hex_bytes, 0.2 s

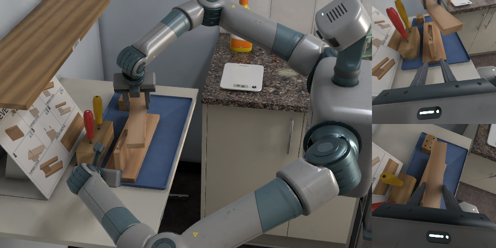R -165 966 1528, -1 88 47, 100 -1 4, 54. L -231 1052 1276, 14 57 81, 99 0 -17, 40. Base. Camera 1136, 0 56 83, 100 0 0

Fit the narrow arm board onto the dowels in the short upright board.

7F677684176D7F3915A73800800800800800800B0B800800800
